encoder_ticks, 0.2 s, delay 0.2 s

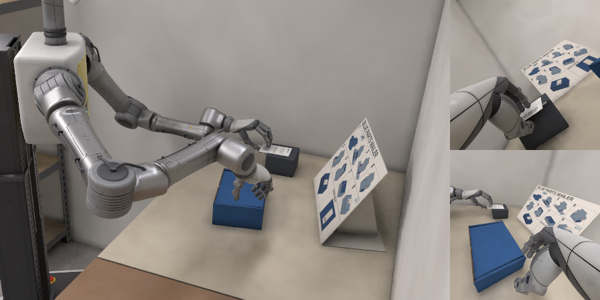R joints 32 73 -35 115 84 -50 24, 599 -304 933, -15 35 -93, 92 40 0, 52, tips 13 17 134, 25 85 135, 7 85 135, -11 85 131. L joints 24 30 -34 87 -4 -12 42, 764 166 862, 63 -30 -71, -64 31 -70, 27, tips 15 -29 134, 25 -72 135, 7 -73 135, -11 -73 131. Torso joints 716. Base. Camera 288 -1605 1696, 16 89 -43, 99 -16 5
2408,2876,1653,3354,2999,1481,2323,52,13,17,134,25,85,135,7,85,135,-11,85,131,2324,2395,1664,3040,2008,1909,2530,27,15,-29,134,25,-72,135,7,-73,135,-11,-73,131,716,0,0,2048

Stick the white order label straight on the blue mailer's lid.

2408,2876,1653,3354,2999,1481,2323,40,13,22,134,25,77,135,7,77,135,-11,77,132,2324,2394,1664,3040,2007,1908,2530,27,15,-29,134,25,-72,135,7,-73,135,-11,-73,131,715,0,0,2048
